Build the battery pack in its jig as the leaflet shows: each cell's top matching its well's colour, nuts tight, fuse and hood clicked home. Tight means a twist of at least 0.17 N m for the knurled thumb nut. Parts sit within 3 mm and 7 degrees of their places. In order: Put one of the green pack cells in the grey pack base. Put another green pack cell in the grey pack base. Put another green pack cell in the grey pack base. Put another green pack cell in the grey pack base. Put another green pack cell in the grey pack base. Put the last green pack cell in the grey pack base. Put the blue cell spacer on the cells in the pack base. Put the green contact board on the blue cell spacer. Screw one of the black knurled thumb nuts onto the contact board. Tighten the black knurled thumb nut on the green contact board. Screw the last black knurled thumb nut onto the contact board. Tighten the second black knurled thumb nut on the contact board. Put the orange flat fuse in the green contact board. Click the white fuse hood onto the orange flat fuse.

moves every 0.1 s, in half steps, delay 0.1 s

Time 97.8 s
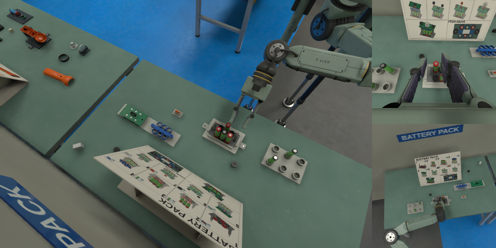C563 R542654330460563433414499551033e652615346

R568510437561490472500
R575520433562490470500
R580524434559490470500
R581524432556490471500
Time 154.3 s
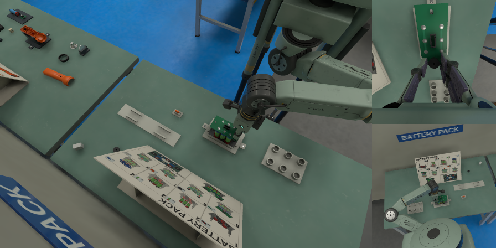C563 R542664325500600501547499588030e631607317

R500500500500424500500e501520491
R500500500
R500500500500496500500
R500500500500500500500
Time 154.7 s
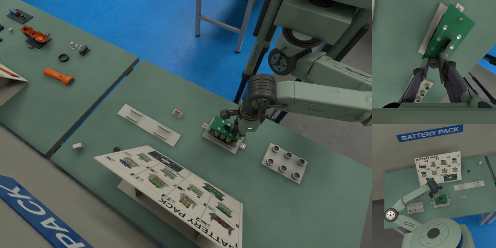C563 R542664325500600501504499600023e632610316

hold
R500500500500500500490
hold
R500500500500508500500
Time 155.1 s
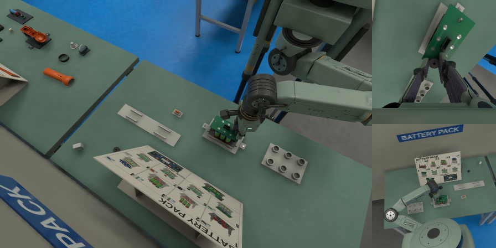C563 R542664325500600501504499600022e632610316

R500500500500550500500
R500500500500596500500
R500500500500618500500
R500500500500624500500e491524489
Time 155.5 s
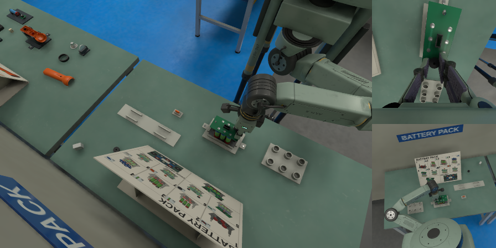C563 R542664325500600501546499589022e631614314

R500500500500628500500e497502498
R500500500500626500500e497498501
R500500500498626499500e497496501
R500500500498624499500e495504497
